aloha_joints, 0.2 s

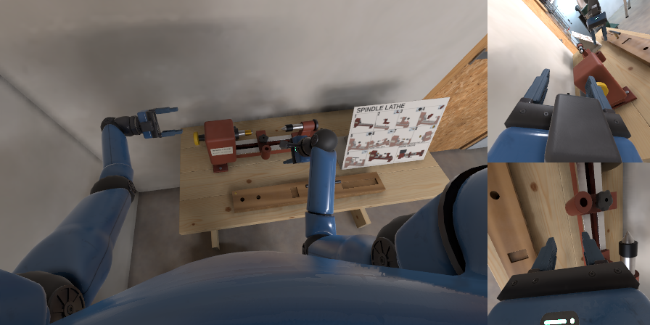R joints 14 3 112 21 -96 78, 512 -245 924, 38 27 -88, 92 0 40, 50. L joints 17 41 42 87 -106 -153, 637 162 1053, 2 -100 -2, -57 0 -82, 72. Torso joints 717. Base. Camera 96 -10 1626, 50 -7 -86, -14 -99 0
[0.298, 0.719, 0.730, 1.517, -1.842, -2.668, 0.76, 0.251, 0.047, 1.961, 0.366, -1.668, 1.366, 0.53, 0.717, 0.000, 0.000, 0.000]

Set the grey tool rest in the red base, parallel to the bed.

[0.299, 0.725, 0.702, 1.511, -1.842, -2.691, 0.76, 0.251, 0.044, 1.949, 0.365, -1.654, 1.360, 0.53, 0.742, 0.000, 0.000, 0.000]
